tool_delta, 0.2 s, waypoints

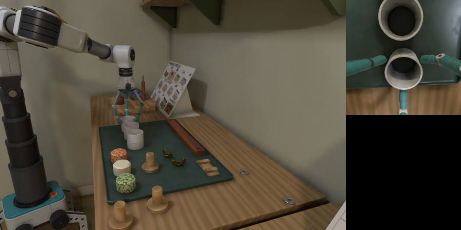R -203 368 1020, 0 100 0, -97 0 24, 71, tips 0 -42 200, 36 21 200, -36 21 200. Base. Camera 426, 0 32 95, 100 -1 0

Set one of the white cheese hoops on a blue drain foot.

R500500502500500500491t500505500i495497500m505497500 B500500500
